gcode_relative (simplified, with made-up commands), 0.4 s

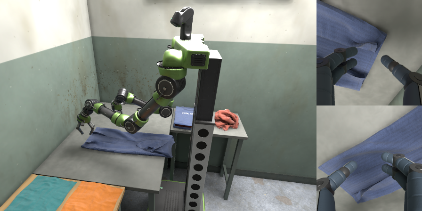R 518 -144 962, -1 0 -100, -89 46 1, 42, tips 0 -30 146, 12 29 147, -12 29 147. L 691 44 939, 0 0 -100, 97 26 0, 41, tips 0 29 146, 12 -28 146, -12 -29 147. Base. Camera 15 1112 1760, 13 -88 -46, -99 -15 2

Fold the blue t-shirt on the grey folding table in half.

T1 G91 G1 X53.3 Y-6.6 Z-3.4 A0.1 B0.2 C1.5 S42.1
T2 G91 G1 X0.5 Y10.8 Z1.7 A0.0 B0.0 C1.2 S41.4
